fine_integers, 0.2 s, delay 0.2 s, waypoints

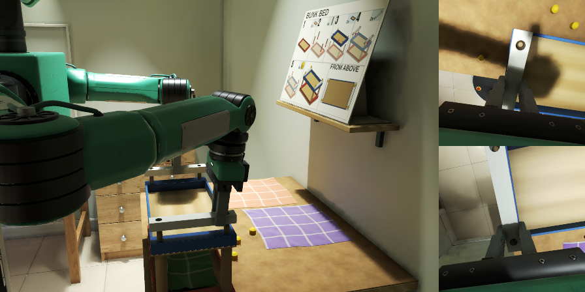R 489 -361 198, -11 0 -99, 0 100 1, 23. L 441 -47 198, -1 0 -100, 0 -100 0, 23. Base. Camera 346 -995 518, 21 94 -26, 98 -22 0
48913,-36055,19848,57,-30351,-74,2274,44052,-4741,19790,-31374,10,125,2275,0,0,0

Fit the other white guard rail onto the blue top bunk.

48958,-36028,18837,56,-30351,-54,96,44025,-4696,18740,-31379,-108,109,1355,-9,-5,0
